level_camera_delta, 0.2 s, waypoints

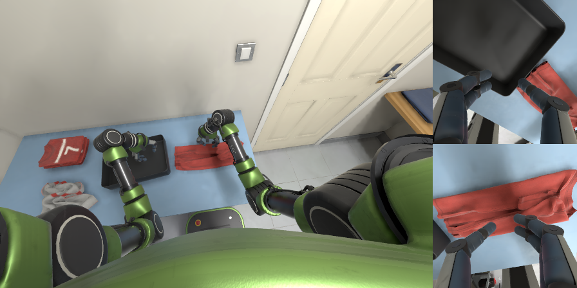R -40 754 399, 1 100 -1, 100 -1 1, 30, tips 0 -24 145, 12 23 147, -12 23 147. L -343 731 331, 0 100 0, 71 0 70, 45, tips 0 31 146, 12 -30 147, -12 -30 147. Base. Head -8 62. Camera 1703, 0 88 47, 100 0 0

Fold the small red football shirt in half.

R374520476501495501500t500499500i500499500m500500499 L471501481500493500501t500500500i500499500m500500500 B500500500 E499496
